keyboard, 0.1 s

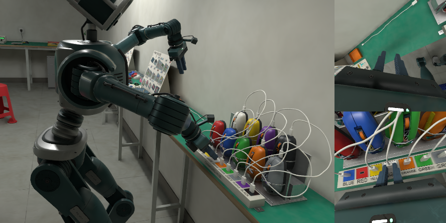R 203 459 1022, 67 70 24, 34 0 -94, 15. L 88 208 1419, 31 91 28, -37 39 -84, 26. Base. Camera 1307, 2 28 96, 100 -7 0

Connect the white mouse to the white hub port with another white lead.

R> r3 x15
